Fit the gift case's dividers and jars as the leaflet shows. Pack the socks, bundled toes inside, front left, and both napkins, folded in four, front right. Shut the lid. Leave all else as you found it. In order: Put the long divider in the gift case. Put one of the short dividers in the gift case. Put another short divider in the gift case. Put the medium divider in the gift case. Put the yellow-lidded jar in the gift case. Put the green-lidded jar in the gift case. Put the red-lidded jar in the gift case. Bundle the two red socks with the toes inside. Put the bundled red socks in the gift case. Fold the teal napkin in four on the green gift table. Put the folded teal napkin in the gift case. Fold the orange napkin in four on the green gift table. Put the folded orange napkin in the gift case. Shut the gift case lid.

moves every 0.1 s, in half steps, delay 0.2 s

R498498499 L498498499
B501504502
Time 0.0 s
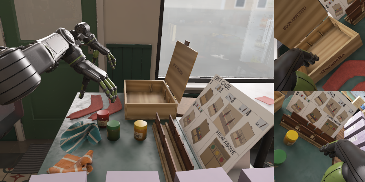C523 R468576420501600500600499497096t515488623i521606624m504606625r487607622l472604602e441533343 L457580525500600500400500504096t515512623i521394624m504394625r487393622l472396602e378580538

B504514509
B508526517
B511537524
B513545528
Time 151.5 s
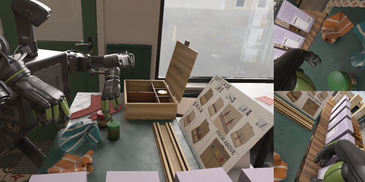C523 R448574368500600500600500496029t515525624i524569625m506569625r490540566l478539559e373559322 L479606441525597494523500597084t515503624i524404626m506404626r490460566l479461559e489574539

L501500506
L501500503
hold
hold
L499506502t500495500i499504500m500504500
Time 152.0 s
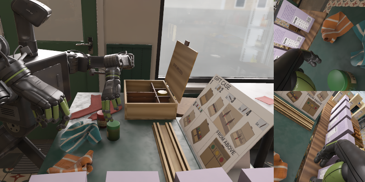C523 R448574368500600500600500496029t515525624i524569625m506569625r490540566l478539559e373559322 L480606442525597494523500597084t515503624i524404626m506404626r490460566l479461559e489574540

L499516502500502500500
L499530502t500495500i500504500m500505500
L499542502i500501500m500501500
L499546502t500489500i500505500m500505499r500499499l500500499
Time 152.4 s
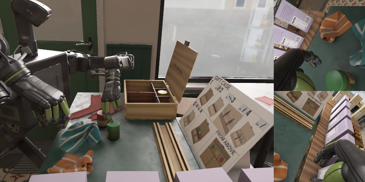C523 R448574368500600500600500496029t515525624i524569625m506569625r490540566l478539559e373559322 L480609442525597494524500597076t516498624i523408626m506407626r490460566l479461559e489575540

L499544502t500496500i500502500m500502499r500499500l500499500
L499532502t500488500i500506500m500507500r500499498l500499498
L499520502t499505500i500499500m500499501r500500501l500500501
L499510502
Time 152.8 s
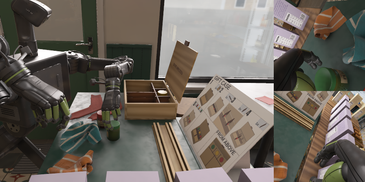C523 R448574368500600500600500496029t515525624i524569625m506569625r490540566l478539559e373559322 L479619442525597494524500597065t516491625i524412626m506411625r490459565l479461559e487581541

Lm500497500
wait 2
Lt501496500i500504500m500505500
hold
Lt500496500i500504500m500505500
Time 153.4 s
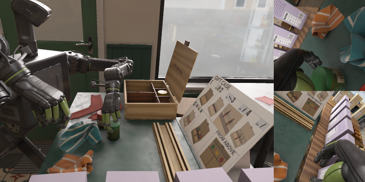C523 R448574368500600500600500496029t515525624i524569625m506569625r490540566l478539559e373559322 L479621442525597494524500597070t514496625i524411626m506411625r490460566l478461560e487582541

Lt500496500i500504500m500505500
Lt500496500i500505500m500505500
Lt500496500i500504500m500505500
Lt500496500i500505500m500505500
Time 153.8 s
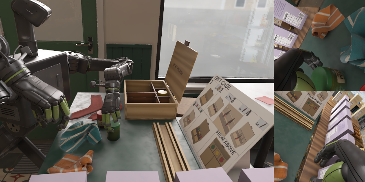C523 R448574368500600500600500496029t515525624i524569625m506569625r490540566l478539559e373559322 L479621442525597494524500597060t515491625i523416626m506417625r490460566l478461560e487582541

Lt500501500i500505500m500505500
Lt500501500i500501500m500501500
Lt500490499i500503499m500504498r500500499l501500499
Lt501478497i499507499m500508498r500500497l501500497
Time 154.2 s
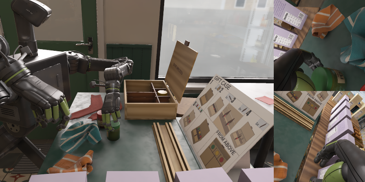C523 R448574368500600500600500496029t515525624i524569625m506569625r490540566l478539559e373559322 L479620442525597494524500597053t515490625i524422626m506422626r490460566l478461560e487582541

Lt502472495i499512498m500512497
Lr500500497l501500497
Lt502473495i499515498m500515496r500500497
Lr500500497l500500498
Lr500500497l500500498
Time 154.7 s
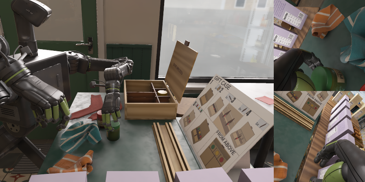C523 R448574368500600500600500496029t515525624i524569625m506569625r490540566l478539559e373559322 L479621442525597494524500597049t515486624i524421625m506422625r490460563l479461557e487582541

hold
L502496501i498513498r500499497l500499498
L502488501
L499478502
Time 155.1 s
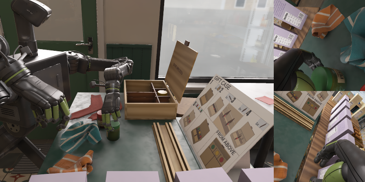C523 R448574368500600500600500496029t515525624i524569625m506569625r490540566l478539559e373559322 L479620442525597494524500597049t515486624i524422625m506423625r490460559l479461554e487582541

L497460501r500499498l500499498
L497444501e508466495
L499432502e508458495
L499428502r499498499l500499500
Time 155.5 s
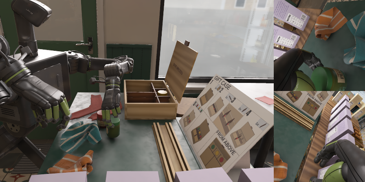C523 R448574368500600500600500496029t515525624i524569625m506569625r490540566l478539559e373559322 L479614442525597494524500597049t515486624i524422625m506423625r490459557l478459552e488580541

L501430506
L505436510500498500500
L509448523
L515464536499498502500
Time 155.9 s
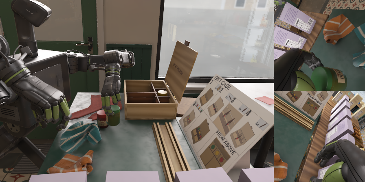C523 R448574368500600500600500496029t515525624i524569625m506569625r490540566l478539559e373559322 L480600442525597494524500597049t515486624i524422625m506423625r490457556l478458551e489572540

L523480549500496500500
L528492559500494500500
L531496563500494500500
L531498563500494500500
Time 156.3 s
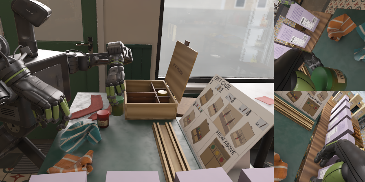C523 R448574368500600500600500496029t515525624i524569625m506569625r490540566l478539559e373559322 L484593451525597495521500598049t515486624i524422625m506423625r490457556l478458551e485569546

L531498566500494500500
L531498566500496500500
L532496564500496500500e454494549
L531498563500494500500
